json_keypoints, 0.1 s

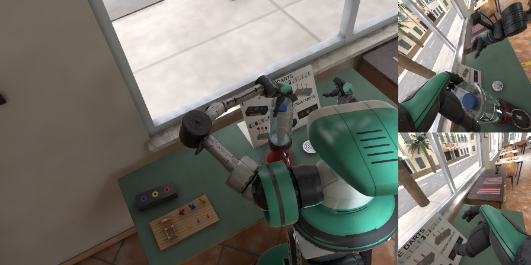R 554 -224 1128, 70 32 -64, 42 -91 0, 63, tips 15 8 124, 24 85 126, 7 86 125, -10 40 66, -22 39 59. L 466 27 1213, 0 -1 -100, -68 73 -1, 96, tips 16 16 122, 21 -98 125, 3 -97 126, -13 -91 121, -28 -90 109. Base. Camera -445 357 2325, 61 2 -79, -16 -97 -15
{"right": {"points": [470.4, -263.1, 1204.3, 536.6, -186.9, 1127.4, 571.5, -261.7, 1127.7], "thumb": [15.2, 8.0, 124.1], "index": [24.0, 85.4, 125.6], "middle": [6.7, 85.6, 125.0], "ring": [-9.8, 40.0, 66.0], "little": [-21.6, 38.9, 59.4]}, "left": {"points": [466.2, 28.2, 1332.9, 426.8, 69.8, 1212.6, 505.6, -15.2, 1213.3], "thumb": [16.1, 15.6, 121.7], "index": [20.6, -98.0, 125.4], "middle": [2.9, -96.5, 125.7], "ring": [-13.1, -90.9, 121.5], "little": [-27.9, -90.0, 109.0]}, "base": [0.0, 0.0, 0.000]}

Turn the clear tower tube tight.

{"right": {"points": [470.4, -263.6, 1204.0, 536.6, -187.4, 1127.1, 571.6, -262.3, 1127.3], "thumb": [15.2, 8.1, 124.2], "middle": [6.6, 85.7, 125.1], "ring": [-9.9, 40.4, 65.6], "little": [-21.0, 39.7, 58.6]}, "left": {"points": [466.2, 27.5, 1333.1, 427.0, 69.1, 1212.7, 505.7, -16.1, 1213.6], "thumb": [16.1, 18.6, 119.7], "index": [20.6, -102.0, 125.4], "middle": [2.9, -101.5, 125.7], "ring": [-13.1, -95.9, 121.5], "little": [-27.9, -95.0, 107.0]}, "base": [-0.1, 0.0, 0.000]}
